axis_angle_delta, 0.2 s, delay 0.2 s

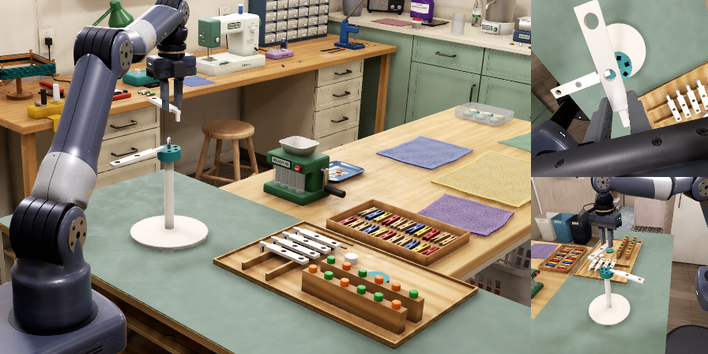R 575 239 348, 0 0 -100, 97 -25 0, 22. Base. Camera -689 -1161 869, 71 61 -35, 66 -75 4

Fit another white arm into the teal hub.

position: -1.2 6.1 -5.1; rotation: 0.02 0.00 1.00 29.9; gripper: 0.0
base: 0.0 0.0 0.0
